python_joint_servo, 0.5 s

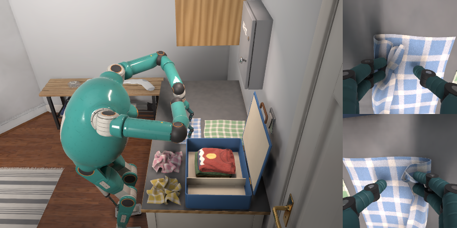R joints 101 41 -81 109 76 -83 -80, 443 -21 26, 14 -1 -99, -98 13 -14, 41, tips 0 -30 145, 12 29 147, -12 28 147. L joints 99 60 -82 116 -103 76 71, 465 133 27, 14 -1 -99, 98 -15 14, 42, tips 0 30 145, 12 -29 147, -12 -31 146. Torso joints 422. Base. Camera 321 -1368 1187, 3 80 -59, 100 -7 -4
right.servo_j([1.769, 0.709, -1.407, 1.906, 1.321, -1.446, -1.405])
right.gripper.move(0.041)
right.move_thumb(0.000, -0.030, 0.145)
right.move_index(0.012, 0.029, 0.147)
right.move_middle(-0.012, 0.028, 0.147)
left.servo_j([1.720, 1.046, -1.434, 2.020, -1.791, 1.324, 1.247])
left.gripper.move(0.042)
left.move_thumb(0.000, 0.030, 0.145)
left.move_index(0.012, -0.029, 0.147)
left.move_middle(-0.012, -0.031, 0.146)
torso.move(0.422)
base.move(0.000, 0.000, 0.000)

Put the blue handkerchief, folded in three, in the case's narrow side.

right.servo_j([1.780, 0.713, -1.419, 1.873, 1.259, -1.436, -1.426])
right.gripper.move(0.040)
right.move_thumb(0.000, -0.029, 0.145)
left.servo_j([1.718, 1.033, -1.427, 1.976, -1.852, 1.297, 1.235])
left.gripper.move(0.040)
left.move_thumb(0.000, 0.029, 0.145)
left.move_index(0.012, -0.028, 0.147)
left.move_middle(-0.012, -0.029, 0.146)
